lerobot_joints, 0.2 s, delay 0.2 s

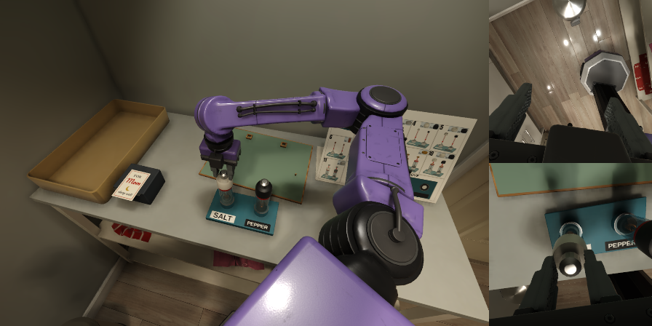R joints 103 71 79 123 -53 -108 -37, 426 -271 190, 2 -2 -100, -83 -55 0, 35. L joints 170 -17 -49 100 52 -104 -17, 364 434 458, 0 0 -100, 0 -100 0, 94. Torso joints 829. Base. Head -43 50. Camera 107 -53 681, 47 -45 -76, -69 -73 0
{"right_j1.pos": 102.9, "right_j2.pos": 70.8, "right_j3.pos": 78.6, "right_j4.pos": 122.9, "right_j5.pos": -53.3, "right_j6.pos": -107.7, "right_j7.pos": -37.3, "right_grip.pos": 37, "left_j1.pos": 169.6, "left_j2.pos": -16.9, "left_j3.pos": -49.2, "left_j4.pos": 99.9, "left_j5.pos": 51.7, "left_j6.pos": -104.4, "left_j7.pos": -17.1, "left_grip.pos": 100, "t1.pos": 828.8, "forward.pos": 0.0, "left.pos": 0.0, "turn_left.pos": 0.0, "pan.pos": -43.3, "tilt.pos": 49.5}

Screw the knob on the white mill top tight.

{"right_j1.pos": 102.7, "right_j2.pos": 71.1, "right_j3.pos": 78.7, "right_j4.pos": 122.2, "right_j5.pos": -52.4, "right_j6.pos": -107.1, "right_j7.pos": -38.7, "right_grip.pos": 37, "left_j1.pos": 169.6, "left_j2.pos": -17.0, "left_j3.pos": -49.2, "left_j4.pos": 99.9, "left_j5.pos": 51.8, "left_j6.pos": -104.4, "left_j7.pos": -17.1, "left_grip.pos": 100, "t1.pos": 828.8, "forward.pos": -0.1, "left.pos": 0.0, "turn_left.pos": 0.0, "pan.pos": -43.3, "tilt.pos": 49.5}
